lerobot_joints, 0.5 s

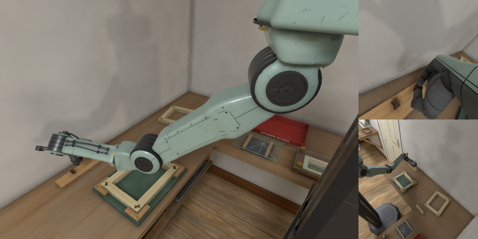R joints -29 42 49 -40 -77 88, 770 243 61, 17 5 -99, 62 -78 7, 0, tips 22 41 128, 25 66 131, 8 53 80, -13 50 71. Torso joints 728. Base. Camera -26 414 720, 57 -62 -54, -73 -68 1
{"j1.pos": -29.4, "j2.pos": 42.4, "j3.pos": 48.5, "j4.pos": -39.8, "j5.pos": -77.3, "j6.pos": 87.7, "grip.pos": 0, "thumb_x.pos": 22.2, "thumb_y.pos": 41.3, "thumb_z.pos": 128.1, "index_x.pos": 24.7, "index_y.pos": 66.2, "index_z.pos": 130.6, "middle_x.pos": 8.1, "middle_y.pos": 52.9, "middle_z.pos": 79.6, "ring_x.pos": -13.4, "ring_y.pos": 50.1, "ring_z.pos": 70.6, "t1.pos": 727.9, "forward.pos": 0.0, "left.pos": 0.0, "turn_left.pos": 0.0}

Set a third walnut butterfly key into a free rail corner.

{"j1.pos": -30.7, "j2.pos": 33.6, "j3.pos": 64.9, "j4.pos": -39.6, "j5.pos": -82.1, "j6.pos": 83.6, "grip.pos": 0, "thumb_x.pos": 22.8, "thumb_y.pos": 44.9, "thumb_z.pos": 126.7, "index_x.pos": 25.7, "index_y.pos": 62.2, "index_z.pos": 128.6, "middle_x.pos": 8.1, "middle_y.pos": 53.6, "middle_z.pos": 78.9, "ring_x.pos": -13.3, "ring_y.pos": 50.6, "ring_z.pos": 69.9, "t1.pos": 727.9, "forward.pos": 0.0, "left.pos": 0.0, "turn_left.pos": 0.0}
